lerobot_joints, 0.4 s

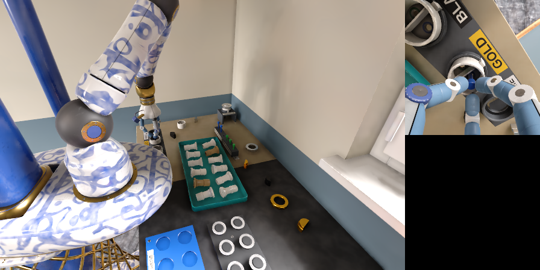R joints -35 43 50 123 -55 40 5, 146 366 884, 0 -1 -100, -50 87 -1, 12, tips 0 -14 146, 11 6 146, -14 8 146. Torso joints 582. Base. Camera 271 -433 1354, 10 84 -53, 99 -14 -3
{"j1.pos": -35.3, "j2.pos": 43.5, "j3.pos": 50.2, "j4.pos": 123.4, "j5.pos": -55.5, "j6.pos": 40.3, "j7.pos": 4.6, "grip.pos": 9, "thumb_x.pos": 0.0, "thumb_y.pos": -14.4, "thumb_z.pos": 146.1, "index_x.pos": 10.6, "index_y.pos": 6.3, "index_z.pos": 146.2, "middle_x.pos": -13.6, "middle_y.pos": 7.7, "middle_z.pos": 146.0, "t1.pos": 582.1, "forward.pos": 0.0, "left.pos": 0.0, "turn_left.pos": 0.0}

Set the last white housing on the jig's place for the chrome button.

{"j1.pos": -35.3, "j2.pos": 43.5, "j3.pos": 50.2, "j4.pos": 123.4, "j5.pos": -55.4, "j6.pos": 40.3, "j7.pos": 4.6, "grip.pos": 19, "thumb_x.pos": 0.0, "thumb_y.pos": -20.4, "thumb_z.pos": 146.1, "index_x.pos": 18.1, "index_y.pos": 11.1, "index_z.pos": 146.8, "middle_x.pos": -19.1, "middle_y.pos": 11.5, "middle_z.pos": 146.6, "t1.pos": 582.1, "forward.pos": 0.1, "left.pos": -0.1, "turn_left.pos": 0.0}
